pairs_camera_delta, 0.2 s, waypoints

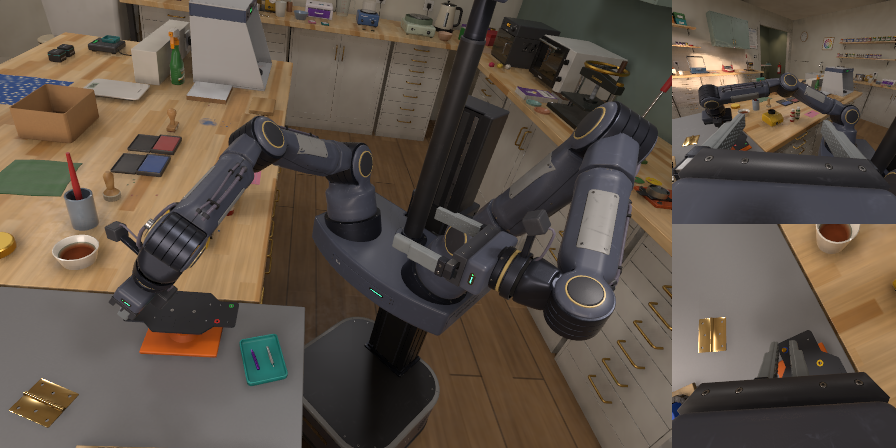R -367 150 757, -59 55 59, 30 -53 79, 15. L 132 7 640, -74 -42 52, 66 -34 67, 110. Camera 702, 14 -80 -59

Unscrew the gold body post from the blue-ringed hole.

R: position x=+0 y=+1 z=+1 rotation rx=-1.4 ry=+7.4 rz=+6.0 grip=-15 | L: position x=+0 y=+0 z=+0 rotation rx=-0.1 ry=+0.0 rz=+0.0
